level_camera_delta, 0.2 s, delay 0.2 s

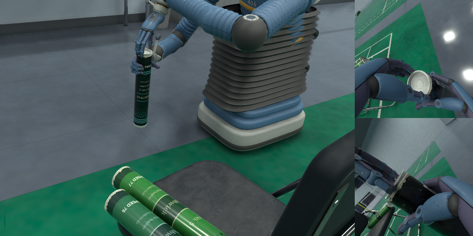R -82 580 1436, 38 -6 -92, -92 4 -38, 57, tips 9 9 146, 21 84 141, 7 78 142, -11 81 138. L -90 504 1469, 0 99 16, 55 -14 82, 66, tips 20 -29 148, 23 -110 142, 6 -109 142, -11 -123 136. Camera 1080, 3 50 86, 100 -7 0

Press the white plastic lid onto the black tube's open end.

R500500500500500500485t502520501i499479497m500498500r500496500 L501500500500500500499t500500500i500500500m500500500
